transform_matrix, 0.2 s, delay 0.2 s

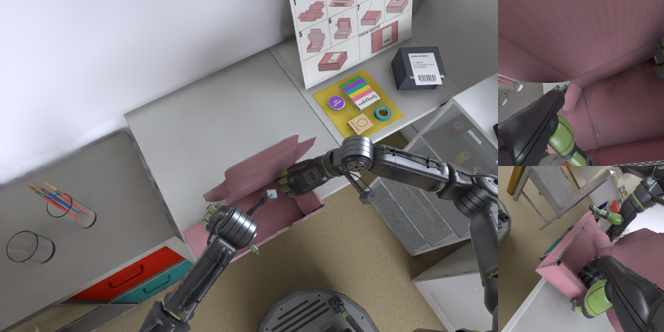R 494 -135 34, 33 -7 -94, 2 100 -7, 41, tips 15 22 124, 20 80 126, 4 76 125, -13 76 121, -28 77 110. L 464 73 29, -32 -8 -95, -92 -23 33, 96, tips 14 36 106, 20 -127 108, 4 -128 110, -12 -125 110, -29 -120 89. Base. Camera 286 116 903, 34 -17 -92, -49 -87 -2
right matrix: -0.945 0.017 0.327 0.494 -0.006 0.998 -0.068 -0.135 -0.327 -0.066 -0.943 0.034; gripper: 0.041; thumb: 0.015 0.022 0.124; index: 0.020 0.080 0.126; middle: 0.004 0.076 0.125; ring: -0.013 0.076 0.121; little: -0.028 0.077 0.110
left matrix: 0.245 -0.917 -0.316 0.464 -0.970 -0.230 -0.083 0.073 0.003 0.326 -0.945 0.029; gripper: 0.096; thumb: 0.014 0.036 0.106; index: 0.020 -0.127 0.108; middle: 0.004 -0.128 0.110; ring: -0.012 -0.125 0.110; little: -0.029 -0.120 0.089
base: 0.000 0.000 0.000

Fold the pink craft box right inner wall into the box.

right matrix: -0.966 0.011 0.259 0.493 -0.023 0.992 -0.127 -0.139 -0.259 -0.128 -0.957 0.025; gripper: 0.029; thumb: 0.015 0.029 0.123; index: 0.021 0.074 0.125; middle: 0.004 0.070 0.125; ring: -0.013 0.071 0.121; little: -0.028 0.072 0.110
left matrix: 0.243 -0.916 -0.318 0.462 -0.970 -0.233 -0.071 0.074 -0.009 0.326 -0.945 0.017; thumb: 0.015 0.031 0.110; index: 0.021 -0.127 0.109; ring: -0.013 -0.124 0.110; little: -0.029 -0.120 0.090
